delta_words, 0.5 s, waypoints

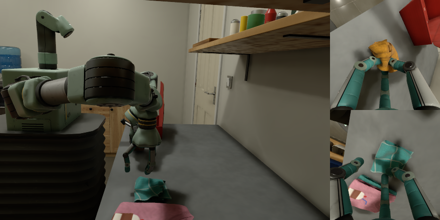R -50 352 708, 0 100 0, 100 0 2, 38, tips 0 -61 146, 9 5 146, -9 5 147. L -104 384 1058, 2 74 67, 3 -67 74, 10, tips 0 12 148, 12 -8 148, -10 -6 146. Base. Camera 443, 1 20 98, 100 -4 0

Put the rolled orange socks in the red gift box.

R right 0 open 1t500500500i500500501m500500500 L left 1 up 39 away 6 tipaway 3 ccw 3 close 10t500488494i485510492m511506493 B500500500
